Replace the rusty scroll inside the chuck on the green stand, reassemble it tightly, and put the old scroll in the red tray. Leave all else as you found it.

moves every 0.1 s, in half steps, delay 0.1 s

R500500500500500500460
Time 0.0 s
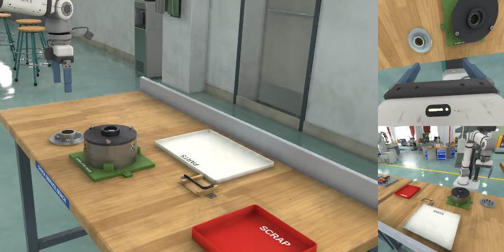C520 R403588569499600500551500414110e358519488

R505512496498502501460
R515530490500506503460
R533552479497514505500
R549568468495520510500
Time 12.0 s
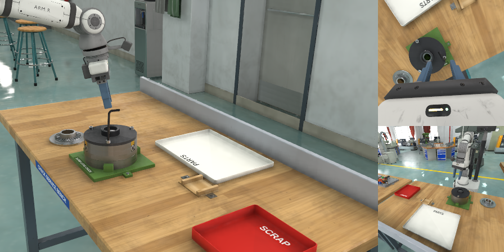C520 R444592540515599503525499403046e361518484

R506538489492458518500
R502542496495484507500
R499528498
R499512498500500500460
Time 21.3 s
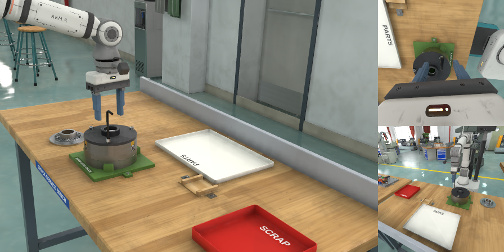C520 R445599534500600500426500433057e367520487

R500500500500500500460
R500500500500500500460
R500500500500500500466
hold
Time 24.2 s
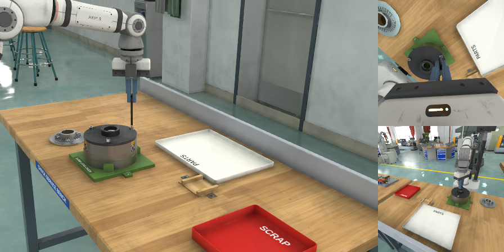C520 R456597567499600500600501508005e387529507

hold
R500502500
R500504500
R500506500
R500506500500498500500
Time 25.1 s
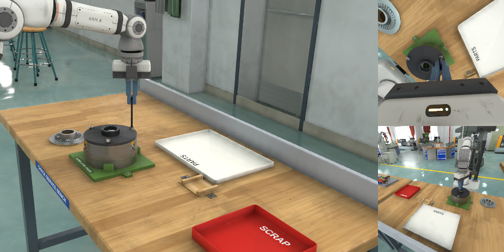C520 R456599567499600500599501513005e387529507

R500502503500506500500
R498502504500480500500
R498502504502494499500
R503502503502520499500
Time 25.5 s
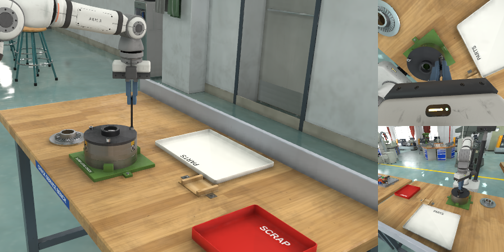C520 R456599568499600500599501511005e387529507

R501502502502512499500
R498502501500488500500
R500504500
R500504500503500500500
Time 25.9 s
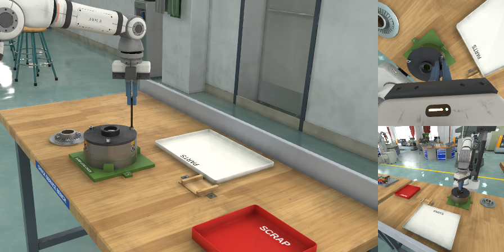C520 R456600568500600499600500508005e387529508

hold
hold
R500500500500500500500
hold
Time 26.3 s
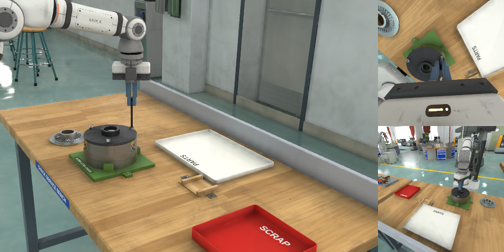C520 R456600568499600500600501508005e387529507

R500500500500494500500
R496500498500458500500
R492498497500418500500
R490498495500396500500
R492498494499398498500
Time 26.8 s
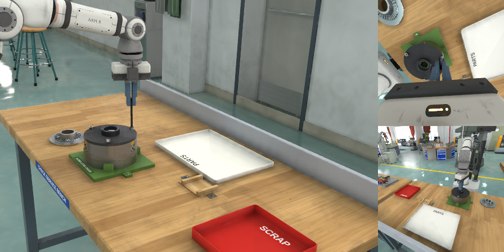C520 R456600568499600500593501536005e386529507

R495498494499426498500
R497498497500456500540
R499498498500480500500
hold
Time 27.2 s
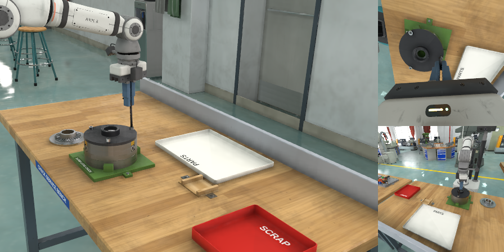C520 R454600567499600500561500579006e385528506

hold
hold
hold
hold
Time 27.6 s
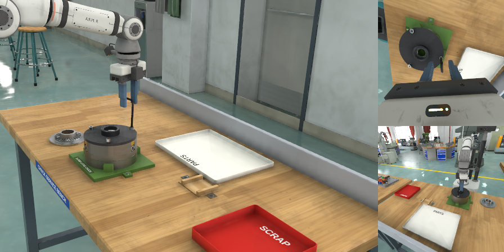C520 R454600567499600500558500581042e385528506

hold
R496500498500500500521
R471500488
R448500477
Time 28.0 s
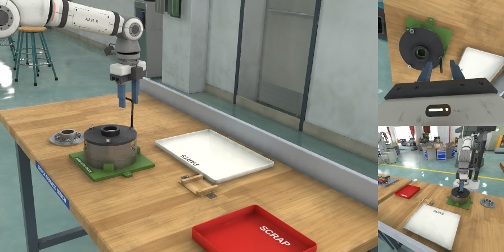C520 R454600567499600500558500581045e385528506

R445498474500506500500
R461498473500514500500
R481500463500520500500
R498498449500524500500
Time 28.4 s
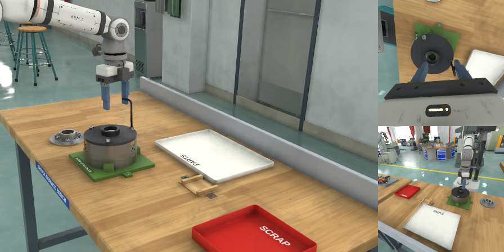C520 R444600562500600500562500578066e377524500

R520498450500524500500
R539500463498526501500
R552500489498526501500
R550500515500526500500
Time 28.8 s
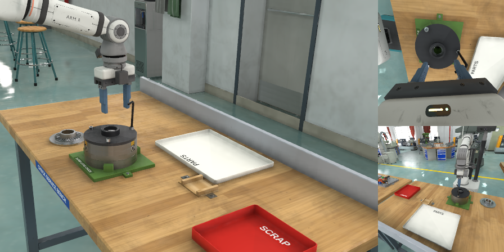C520 R448600552499600500575500566066e376523496

R534500542499526498500
R513500560499526498500
R486500568500524500500
R463498561500524500500
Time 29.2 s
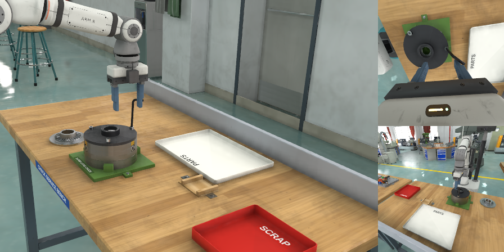C520 R455600560500600500586501551066e383526502

R448498540502526499500
R441498514502526499500
R449498484501526502500
R466498461501524502500
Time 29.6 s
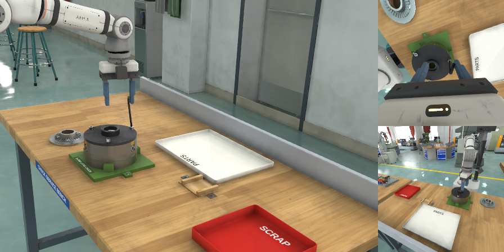C520 R445600568500600500594500534066e379526504

R492500448500524500500
R514498446500526500500
R536500463500526500500
R551500485500526500500
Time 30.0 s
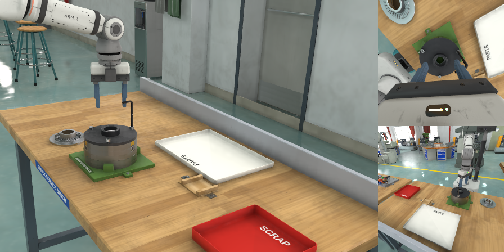C520 R442599559500600500599500516066e375523498

R552500521498526501500
R544500547498526501500
R523500565500526500500
R501500571502524499500
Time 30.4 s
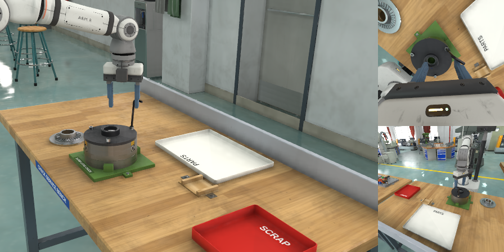C520 R452599562499600500600501497066e382526503

R476498561502524499500
R457498543500526500500
R448498511500526500500
R449498484500526500500
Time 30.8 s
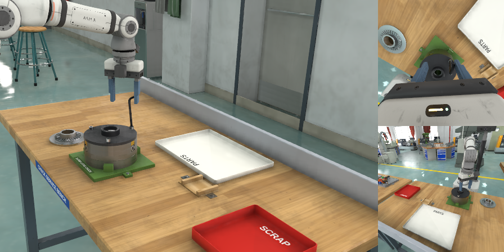C520 R449599574499600500598501479066e383528509

R464498459500524500500
R485498447500524500500
R515500450500526500500
R536500463500526500500
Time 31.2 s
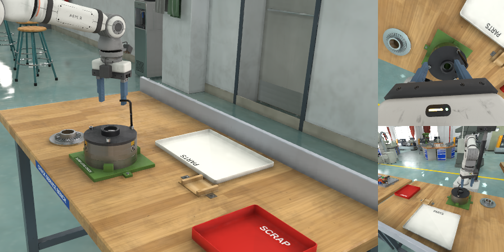C520 R441599567500600500592500462066e377524502

R555500489500526500500
R561500515500526500500
R554500543500526500500
R539500559500524500500
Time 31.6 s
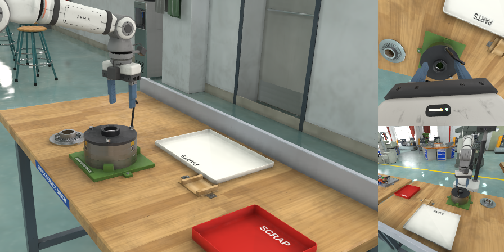C520 R451599564500600500583500445066e382526504

R511500565500524500500
R485500559500526500500
R461498537500526500500
R450498512502524499500
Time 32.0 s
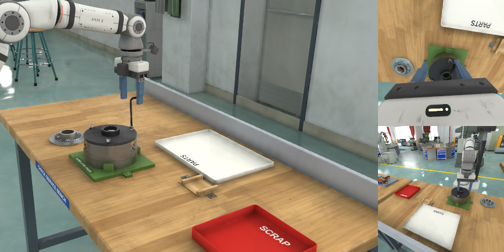C520 R454599577499600500572500430066e388532512

R449496484502524499500
R459498462500526500500
R485498449500526500500
R513498448500526500500
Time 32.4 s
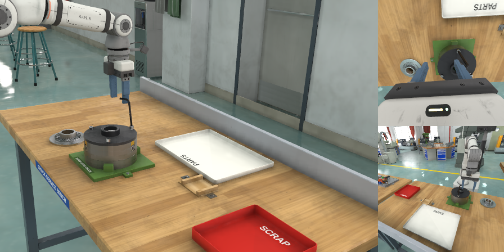C520 R445599575500600500558500418066e381527508

R542500463498526501500
R561500481498526501500
R569500509500526500500
R565500528500524500500
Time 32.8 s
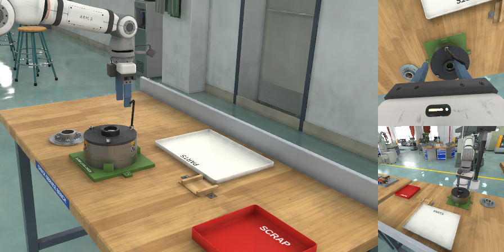C520 R452599567499600500541500409066e384528506

R546500540500520500500
R523500533500518500500
R497498487
R481498442502504499460
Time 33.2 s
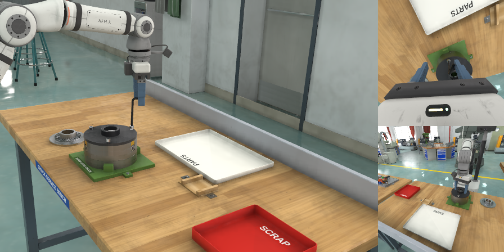C520 R462599574499600500526500404066e392534513

R482498444502500499460
R493498477500500500460
R501502502498500501460
R500502500500500500460
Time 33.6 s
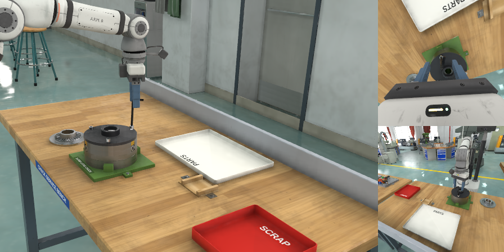C520 R459599565500600500525501403051e388529507

R499498498500500500460
R500500500500500500467
hold
R500500500
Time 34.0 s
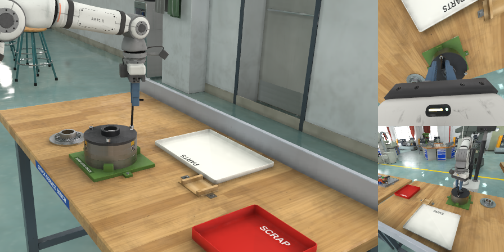C520 R459599566499600500525500403015e388530507

hold
hold
hold
R498498504498460501500
R498496507498428501500
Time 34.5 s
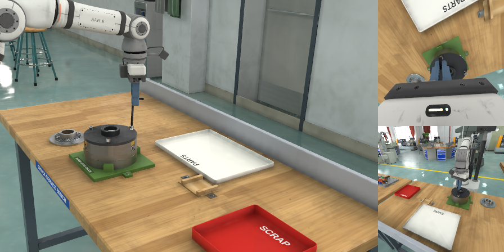C520 R459599566499600500525500403005e388530507

R498486507498442501500
R494474502500472500500
R467478499500468500500
R434488497500444500500
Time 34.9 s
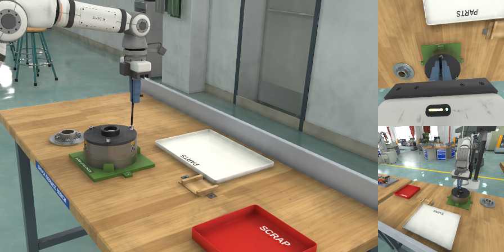C520 R459596567499600499558500419005e388530508

R407496497500422500500
R395498496503410500500
R395500496501406502500
R404500496500412500500
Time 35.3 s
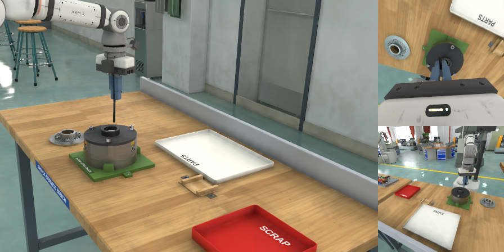C520 R442595566500600499591500458005e376524501

R429508498500434500500
R455514497501460502500
R480512499501482502500
hold
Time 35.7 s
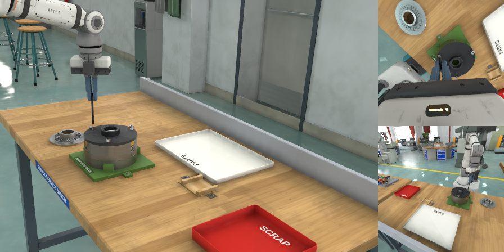C520 R426597565500600500600500505005e367521495

R498500501
hold
R500500500
R500502497
R500506497
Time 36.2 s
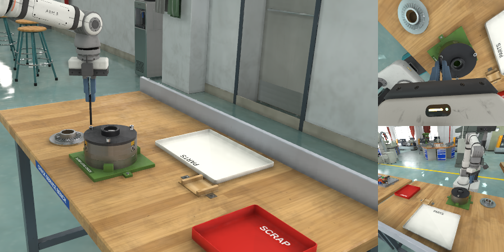C520 R425597565500600500600500508005e366521495

R499506498
R500506500500498500500
R499504498500490500500
R497504500500486500500
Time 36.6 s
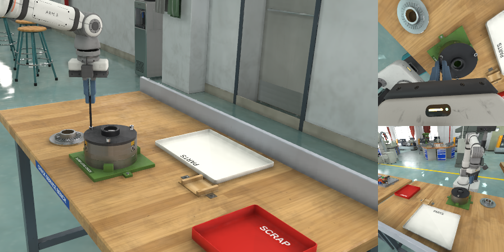C520 R425598565500600500600500508005e367521495

R498502501500506500500
R503502503500524500500
R503502503500506500500
R498502501500480500500
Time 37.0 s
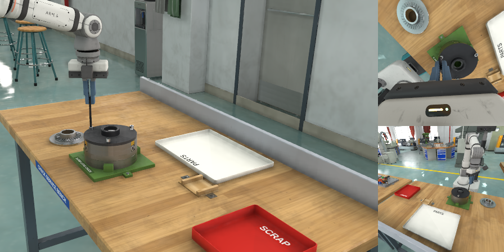C520 R425599565500600500600500505005e367521495

R500500503500494500500
R501500504500522500500
R500502503500512500500
R498502501503488500500
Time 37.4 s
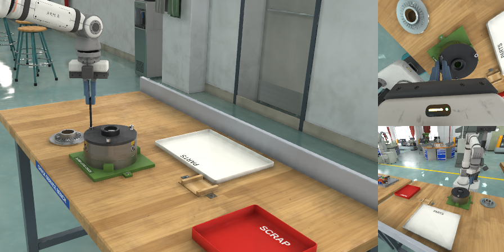C520 R425599565499600499600501504005e367521496

R499504498
R500504500503500500500
R500504500500504500500
hold
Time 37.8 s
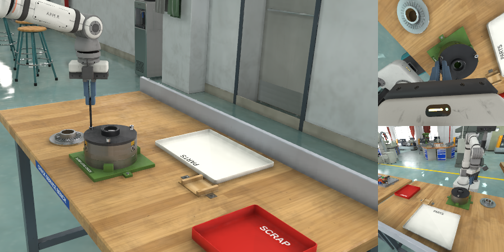C520 R425600565500600500600500509005e367521496

hold
R496500498500458500500
R493500498500414500500
R490500495500394500500
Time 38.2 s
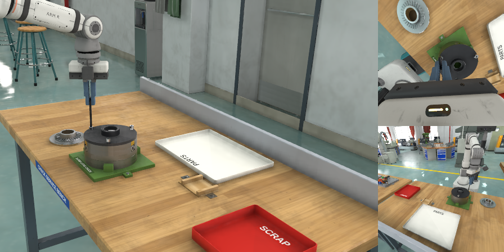C520 R425600565499600500598501518005e367521496

R492500494500400500500
R495500494500426500500
R497500497499454498540
R499500498499478498500
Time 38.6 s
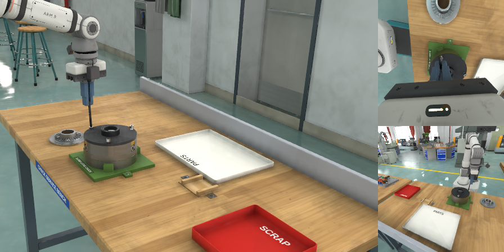C520 R423600564499600500565500576005e366520494

hold
hold
hold
hold
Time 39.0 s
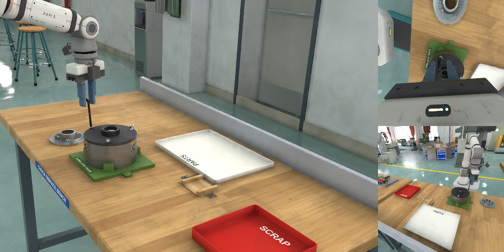C520 R423600564500600500558500582031e365520494

hold
hold
R496500498500500500521
R472500490
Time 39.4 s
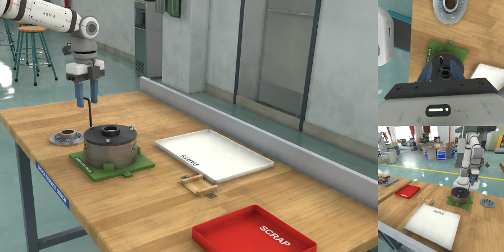C520 R423600564500600500558500582045e365520494

R448498479500502500500
R445496474500508500500
R462498472501514502500
R483500462501520502500
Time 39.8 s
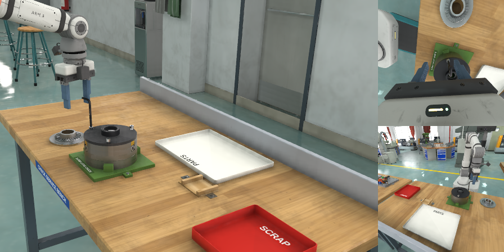C520 R415600560500600500560500580066e360519489

R496500450500524500500
R517498450498524501500
R539498463498524501500
R552500489500526500500
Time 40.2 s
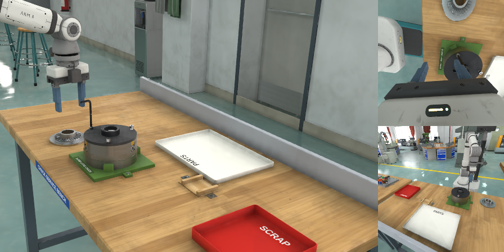C520 R414600551500600500571500570066e356518483

R550500515500526500500
R535500543499526498500
R516500563499526498500
R486500568500526500500
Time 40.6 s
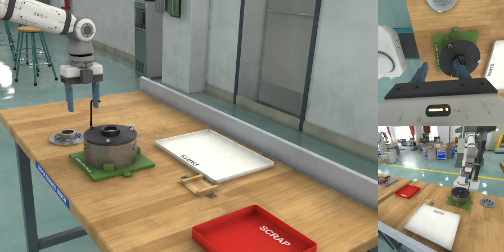C520 R423599554499600500583501555066e361519488

R463500561500526500500
R446498539500524500500
R441498514502524499500
R450498483503526500500
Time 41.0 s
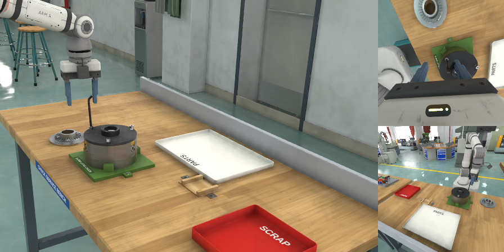C520 R417600566500600499592501539066e363520493

R464498459501526502500
R491500447500526500500
R515500447500524500500
R538500464498524501500
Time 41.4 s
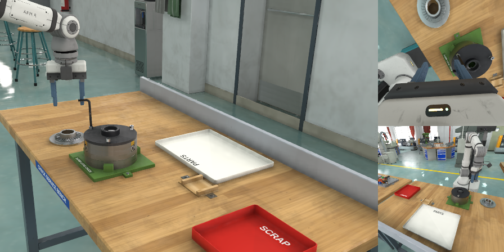C520 R410599559500600500598500521066e357518486

R552500486498526501500
R552500521500526500500
R544500544500526500500
R524500564500526500500
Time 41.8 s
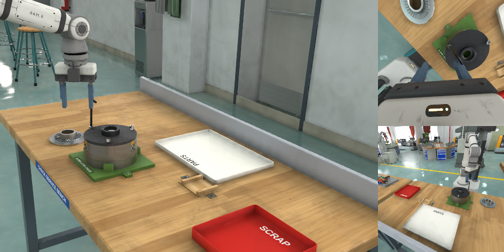C520 R419599556499600500600501503066e360519488

R501500571500526500500
R475498562502524499500
R456498544502524499500
R448498511500526500500
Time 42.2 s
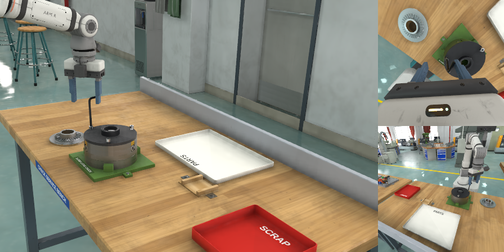C520 R420599569499600500599501484066e366521496

R450498483500526500500
R464498459500526500500
R485500447500524500500
R515500450501524502500
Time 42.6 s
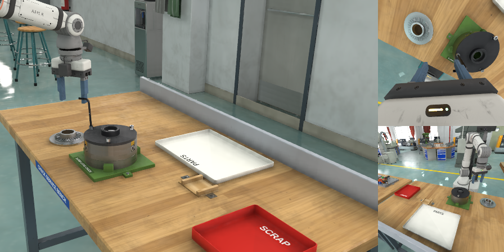C520 R410599568500600500594500466066e361519492

R536500463501526502500
R555500489498526501500
R561500515497526500500
R555500545499526498500
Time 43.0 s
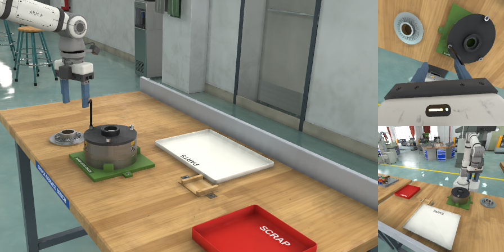C520 R417599560499600500586501449066e361519489

R539500559500526500500
R511500565500524500500
R485500559502524499500
R461498537502526499500
